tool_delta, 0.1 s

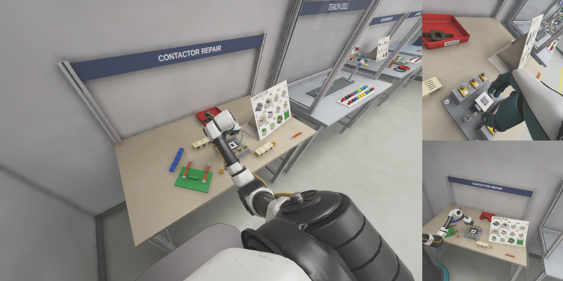R 90 554 571, -7 100 6, 57 -1 82, 39, tips 15 20 124, 23 74 125, 6 74 125, -10 40 66, -22 39 59. Base. Head -32 46. Camera 709, 0 72 69, 100 0 0

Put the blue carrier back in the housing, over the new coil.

R520480502501500480494t500503499i500499499m500499499r500501500l500500499 B500500500
